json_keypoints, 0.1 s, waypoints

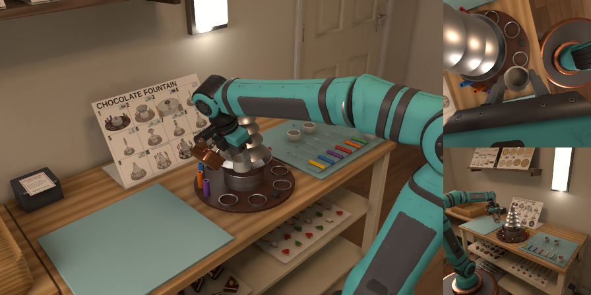R 430 -106 171, -9 -34 -94, -96 26 0, 49. Camera -136 676 729, 56 -69 -47, -79 -61 -5
{"arm": {"points": [440.8, -65.4, 283.6, 462.7, -114.8, 171.1, 396.3, -96.8, 171.3]}}

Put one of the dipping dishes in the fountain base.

{"arm": {"points": [468.1, -67.6, 225.5, 483.7, -115.8, 112.8, 427.6, -97.9, 112.7]}}
